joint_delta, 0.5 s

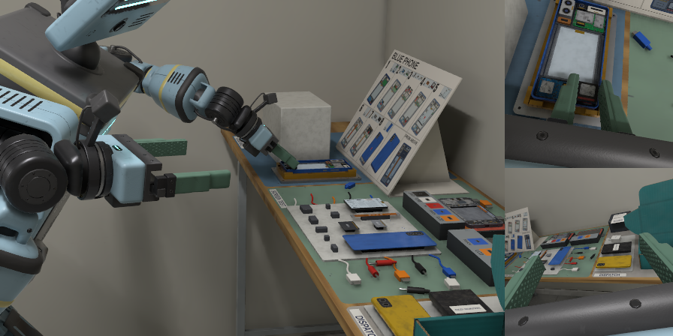R joints 15 48 68 138 -73 63 -5, 373 -396 297, 85 53 -7, 52 -85 -8, 110. L joints 122 97 -104 122 -140 44 61, 505 511 44, 75 16 -64, 21 -98 0, 24. Torso joints 337. Base. Camera 471 -1390 585, -3 96 -28, 100 3 1

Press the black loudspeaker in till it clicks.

L500500502500502501499515 B500500500
